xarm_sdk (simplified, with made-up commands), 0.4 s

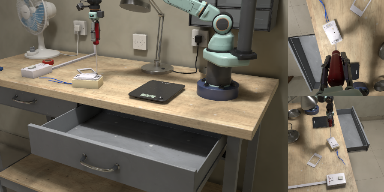R 456 -240 374, 1 -1 -100, -60 -80 0, 27. Camera 658 1141 617, -27 -90 -35, -96 29 0
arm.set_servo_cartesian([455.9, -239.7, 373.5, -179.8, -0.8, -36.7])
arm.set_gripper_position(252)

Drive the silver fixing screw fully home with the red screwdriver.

arm.set_servo_cartesian([457.4, -241.1, 364.8, -179.8, -0.8, -36.8])
arm.set_gripper_position(0)
